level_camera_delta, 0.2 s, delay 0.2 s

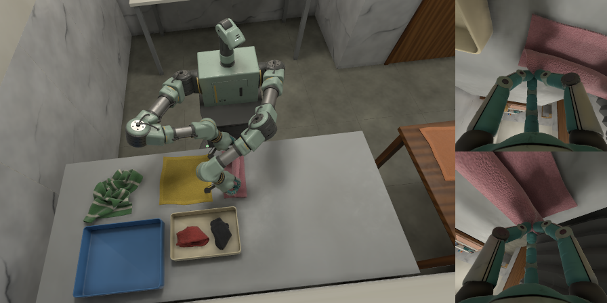R -36 1159 637, 45 89 4, -32 12 94, 4, tips 0 -8 147, 9 7 146, -9 6 147. L -23 1157 435, 45 89 4, -69 32 65, 0, tips 0 15 144, 5 -1 146, -4 0 145. Base. Camera 2029, -5 88 48, 100 5 0

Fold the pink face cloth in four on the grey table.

R510483500500500500526t500527482i470481474m532480472 L509482501500500500528t500479488i468517471m530516472 B500500500
